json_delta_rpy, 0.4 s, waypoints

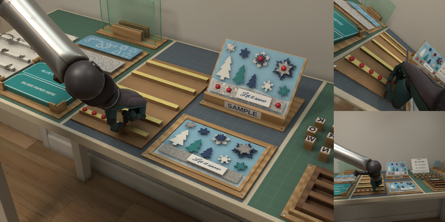R 365 -330 10, 5 -2 -100, 93 -36 5, 1, tips 18 34 106, 19 57 108, 6 43 71, -10 40 62, -21 39 56. Base. Camera -425 -612 644, 80 18 -58, 21 -98 -2

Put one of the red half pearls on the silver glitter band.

{"arm": {"position": {"x": -10.6, "y": -22.1, "z": 30.7}, "rotation": {"roll": 0.1, "pitch": 0.3, "yaw": 0.2}, "grip": 0.00, "thumb": {"thumb_x": -0.1, "thumb_y": 6.0, "thumb_z": -1.8}, "index": {"index_x": 1.0, "index_y": -7.0, "index_z": -3.0}, "middle": {"middle_x": 0.0, "middle_y": 0.0, "middle_z": -4.1}, "ring": {"ring_x": 0.1, "ring_y": 0.0, "ring_z": -4.0}, "little": {"little_x": 0.0, "little_y": 0.0, "little_z": -2.9}}, "base": {"forward": -0.6, "left": 0.2, "turn_left": 0.0}}
